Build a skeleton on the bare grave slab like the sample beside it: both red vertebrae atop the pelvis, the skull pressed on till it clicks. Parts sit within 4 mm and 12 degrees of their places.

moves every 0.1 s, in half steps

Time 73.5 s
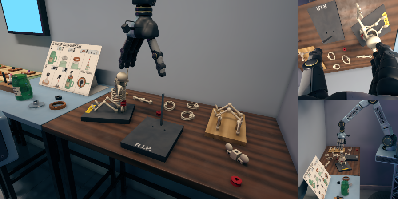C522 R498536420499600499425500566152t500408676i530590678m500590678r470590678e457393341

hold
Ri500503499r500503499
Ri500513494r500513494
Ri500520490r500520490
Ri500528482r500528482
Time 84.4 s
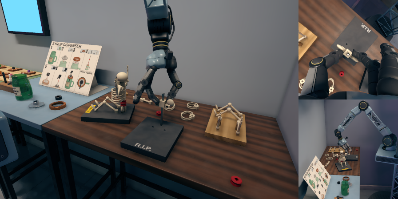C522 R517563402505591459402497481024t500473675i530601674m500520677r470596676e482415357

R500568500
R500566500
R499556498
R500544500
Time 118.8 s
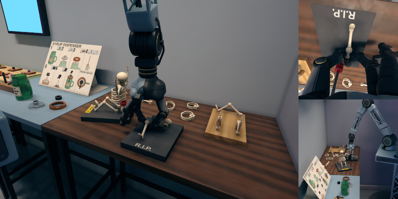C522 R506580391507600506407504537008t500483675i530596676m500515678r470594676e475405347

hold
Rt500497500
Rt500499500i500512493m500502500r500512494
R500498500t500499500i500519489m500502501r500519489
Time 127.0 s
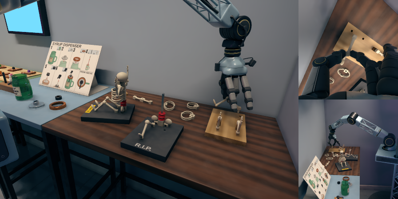C522 R590568428511599501507500400009t500481675i530608670m500513677r470608670e483446390

R413480442500436500500i500494503r500492504
R412482440501426502500
R412484440499420503500i500495502r500494503
R415484441498418501500i500495502r500494503
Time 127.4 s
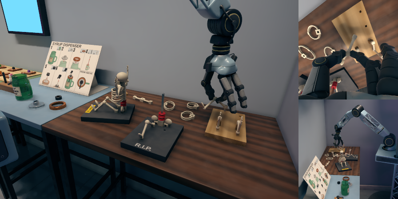C522 R569563414509599507560500420009t500481675i530600674m500513677r470599674e477424376

R415484443498418501500i500495502
R412484440499418503500
R406484436499420503500
R402482431499428503500
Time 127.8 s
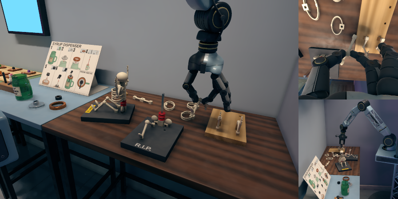C522 R553561404504599510592500461009t500481675i530596676m500513677r470595676e473409359

R398482430499444503500
R398484430499462503500
R401492433499482503500
R410502439
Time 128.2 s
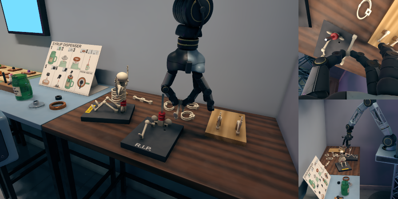C522 R531557389501599511600500497009t500481675i530596676m500513677r470595676e464398345

R427524451499500503500
R448542465
R470548479
R487542490
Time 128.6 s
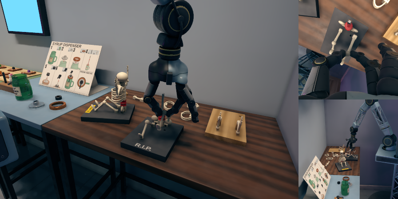C522 R517564380500599511600501497009t500481675i530596676m500513677r470595677e463396342

R497528497
R499516498
hold
hold
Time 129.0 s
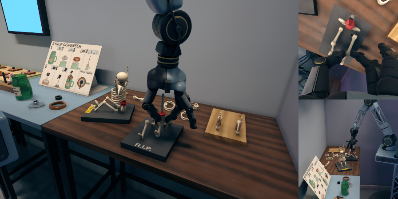C522 R516568379499599511600501497009t500481675i530596676m500513677r470595677e466398344

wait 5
R493508505499502503500
R488514507500504504500
R490518506
R496518501501502502500
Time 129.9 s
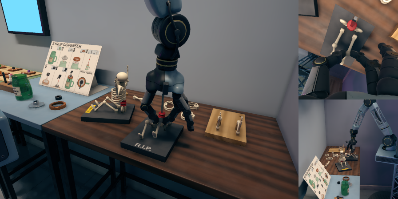C522 R515570380498599511600503495009t500481675i530596676m500513677r470595677e468400345

R500516500
R500514500
hold
R499502498
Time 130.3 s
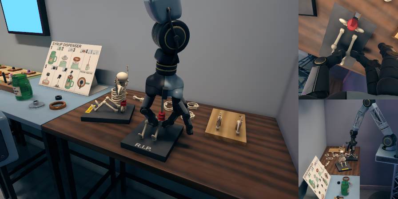C522 R514573380497599511600503495009t500481675i530596676m500513677r470595677e470401346

hold
hold
hold
R500508500
R500514500
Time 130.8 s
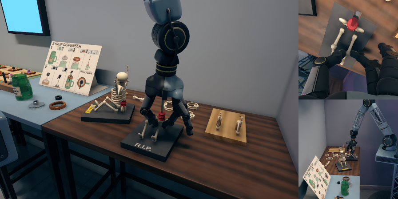C522 R514574380497599511600504495009t500481675i530596676m500513677r470595677e470402346

hold
R500502500
hold
hold
Rt500516493m500475488
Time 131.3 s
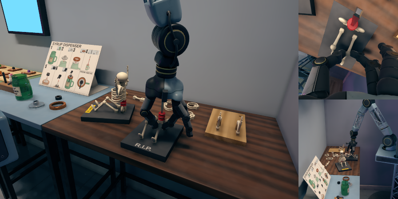C522 R515575380497599511600503495009t500481675i530596676m500513677r470595677e471402346

R500500500t500506498m500491497
Rt500499500m500500501
Rm500501500
Rt500499500
Rm500500499
Rt500497499m500502499
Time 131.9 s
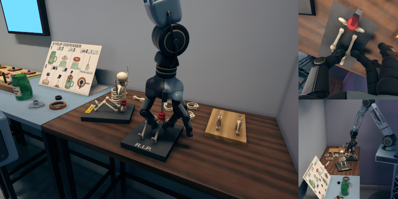C522 R515575380497599511600503495013t500479675i530596676m500516678r470595677e472402346

Rt500494500i500510495m500507500r500510495
Rt500493500i500519489m500508500r500517491
Rt500496500i500520488m500506500r500523486
R500498500t500499500i500518488m500502500r500519487
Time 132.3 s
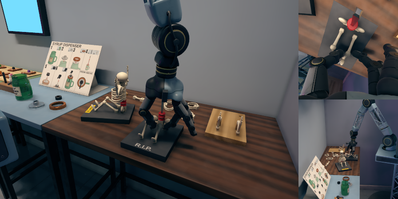C522 R515575380497599511600503495026t500473675i530611667m500523678r470610669e472402346

R500486500t500502500i500512491
R500470500i500508493r500508493
R499444503i500505496
R500422506498502501500
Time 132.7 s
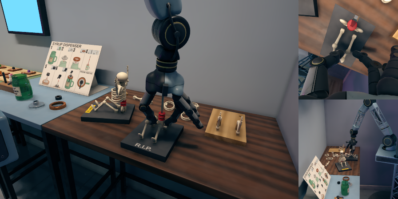C522 R515569381497599511600503495025t500475675i530623658m500523678r470623659e467399345

R504410522497504499500r500502498
R507412540
R514428568496504500500
R520444589496504500500
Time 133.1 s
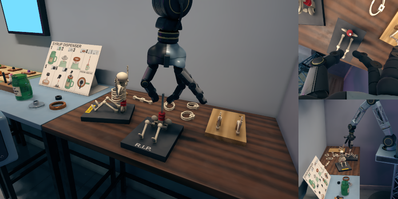C522 R516553386498599510600502493024t500475675i530625657m500523678r470624657e454393344

R522466607496506500500
R522482618496506500500
R524502622496506500500
R524522622496506500500
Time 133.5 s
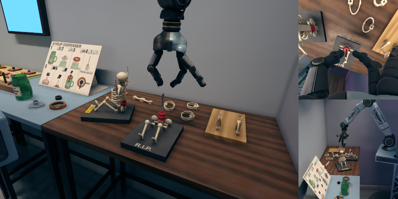C522 R521547412499600505599502488024t500475675i530625657m500523678r470624657e454398357

R523544613496506500500
R522562605497506497500
R521576599497506497500
R522582595497506499500
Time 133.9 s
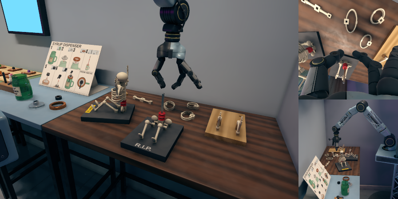C522 R526558435499600501599501483024t500475675i530625657m500523678r470624657e460413376

R520582589499504498500
R519578581499504498500
R513568566
R511558549
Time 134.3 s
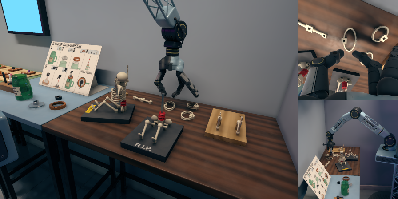C522 R529575452499600499598500481024t500475675i530625657m500523678r470624657e465431391

R508542527502502499500
R504526509
R502512499
hold
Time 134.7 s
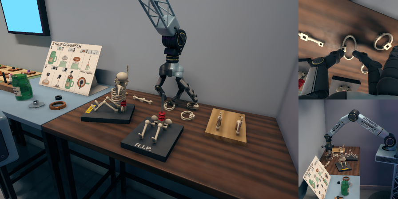C522 R530581456499600499598500480024t500475675i530625657m500523678r470624657e467436394

hold
R500500500
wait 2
Rt500495500m500504500
Rt500492500m500508500
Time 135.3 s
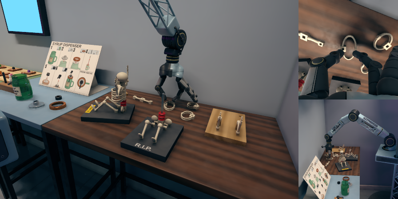C522 R531581456500600500598500480027t500474675i530625657m500524678r470624657e467436394

Rt500489500m500511500
Rt500488500m500512500
Rt500487500m500512500
Rt500487500m500512500
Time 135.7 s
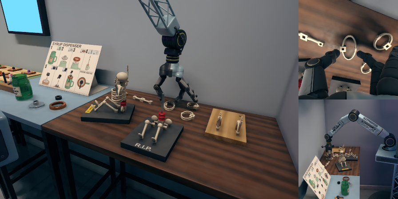C522 R531581455500600500598500480054t500461675i530625657m500538678r470624657e467436394

Rt500487500m500512500
hold
hold
hold
hold
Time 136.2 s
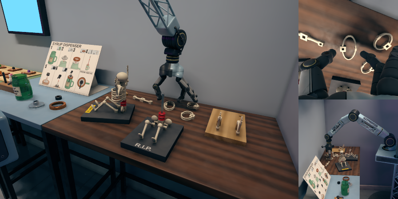C522 R531581455500600500598500480074t500450675i530625657m500548678r470624657e467436394

hold
R500508500
R500520500502498499500
R502530499
R501530497
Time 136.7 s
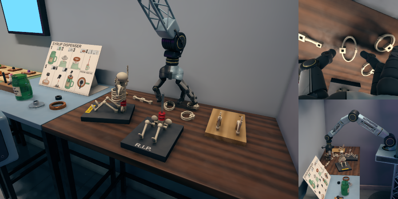C522 R531585456500600500598500481075t500450675i530625657m500548678r470624657e468438395

R499524498
R500516500
R500510500
hold
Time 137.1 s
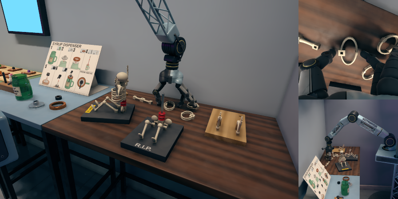C522 R531589455500600500598500481075t500450675i530625657m500548678r470624657e469440396

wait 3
Rt500504500m500497500
Rt500505500m500495500
hold
Rt500505500m500495500
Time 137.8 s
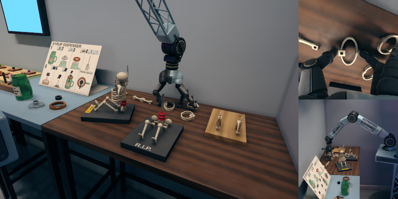C522 R531589455500600500598500481068t500453675i530625657m500545678r470624657e469440396

Rt500505500m500495500
Rt500505500m500495500
Rt500505500m500495500
Rt500505500m500495500
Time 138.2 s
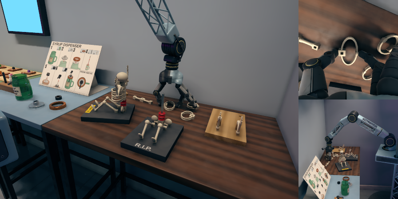C522 R531589455500600500598500481060t500458676i530625657m500541678r470624657e469440396

Rm500493499r500499501
Rt500512498i500496503m500479496r500495505
Rt500520495i500493506m500467490r500493506
Rt500523494i500492507m500464489r500493506
R500492500t500525493i500492506m500464488r500492506
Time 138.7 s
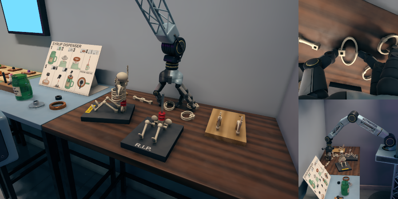C522 R531589455500600500598500481056t500459676i530619662m500538678r470618662e469440396

R500478500i500492506r500492506
R498452490i500492506r500492506
R492424473i500492505r500492505
R486404452500502500500i500492505r500492505
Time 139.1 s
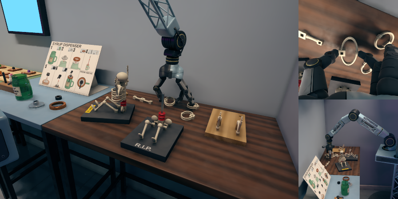C522 R530582454500600500598500481055t500460675i530611668m500538678r470611668e466433392

R481400434500504500500i500496502r500493504
R477408425498520501500i500495503r500493504
R477418423498548501500
R477432430498568501500i500495503r500495502
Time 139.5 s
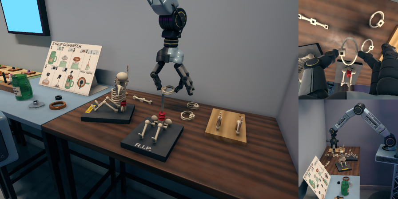C522 R526562441501600501595500470055t500460675i530604672m500538678r470602673e457415381

R480444437499578503500
R482454443499582503500r500496501
R485460446499582503500r500496502
R483466446498582501500
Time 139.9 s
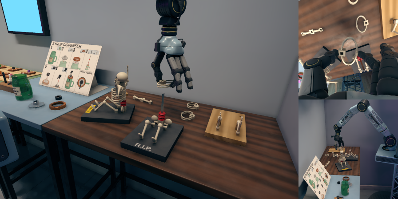C522 R522550426500600501559500419055t500460675i530600674m500538678r470597675e447406375

R483470445498582501500
R481472441498580501500
R480474437499580503500
R479482431499578503500
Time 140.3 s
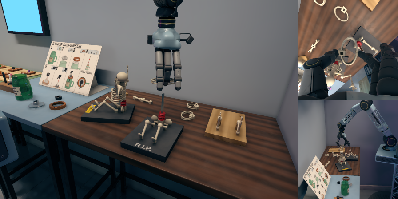C522 R518544414500600500503500400055t500460675i530600674m500538678r470595676e438401371

R478490427498572501500
R481502434498558501500
R487516456498538501500
R495524476498522501500
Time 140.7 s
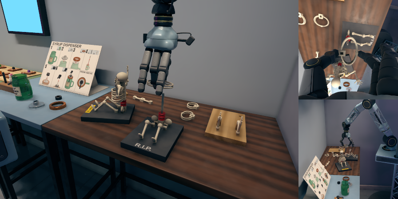C522 R514543402500600500463500407055t500460675i530600674m500538678r470595676e433398368

R498520490498510501500
R499508496
R500502500
hold
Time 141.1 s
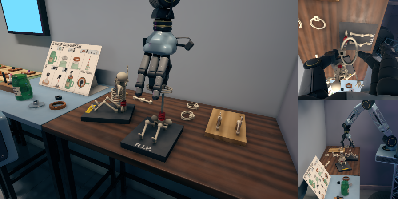C522 R513546400500600500457500410055t500460675i530600674m500538678r470595676e433399369

hold
hold
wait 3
R506500489
R512504480499500498500
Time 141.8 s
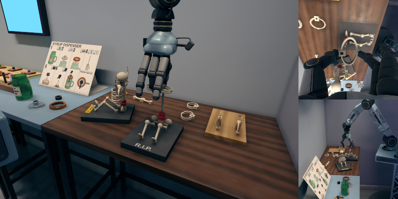C522 R513546400500600500457500410055t500460675i530600674m500538678r470595676e433399369

R510508481
R505510492498500501500
R501512497498500501500
R500514500
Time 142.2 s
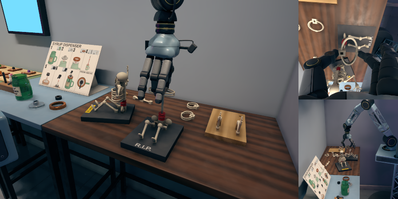C522 R515548397500600499457499410055t500460675i530600674m500538678r470595676e435400370

R499514498
R500510500
R500506500
hold
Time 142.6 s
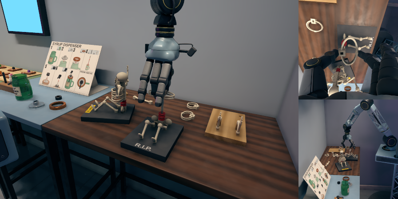C522 R515551397500600498457499410055t500460675i530600674m500538678r470595676e436400371

hold
hold
R500520500
R500542500
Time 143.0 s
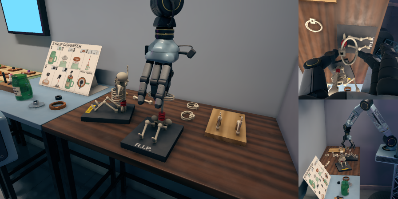C522 R515553397500600499457499410055t500460675i530600674m500538678r470595676e436401372

R500562500
R500566500
R501558497
R500546500
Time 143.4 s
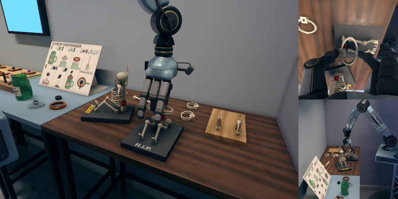C522 R515565396500600498457498410055t500460675i530600674m500538678r470595676e442407378

R502530499
R500518500
hold
hold
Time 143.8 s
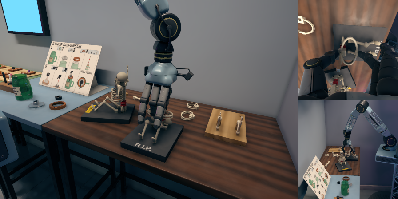C522 R515569396500600499457499410055t500460675i530600674m500539678r470595676e445409380

hold
Rt500518496m500472493
Rt500506499m500490499
Rt500499500m500500501
Rm500501500
